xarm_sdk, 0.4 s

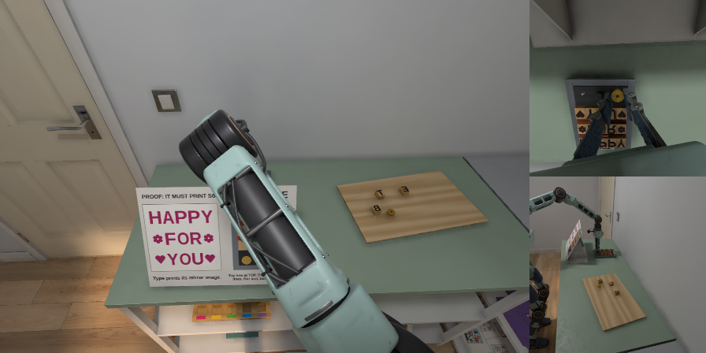R 616 208 854, -1 0 -100, -21 98 0, 24. Base. Camera 2 133 1566, 71 -2 -71, -3 -100 0
arm.set_servo_cartesian([615.6, 207.7, 854.2, 179.8, -0.4, -167.7])
arm.set_gripper_position(150)
base.move(0.0, 0.0, 0.0)

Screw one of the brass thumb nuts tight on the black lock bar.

arm.set_servo_cartesian([615.5, 205.8, 854.2, 180.3, -0.5, -167.2])
arm.set_gripper_position(244)
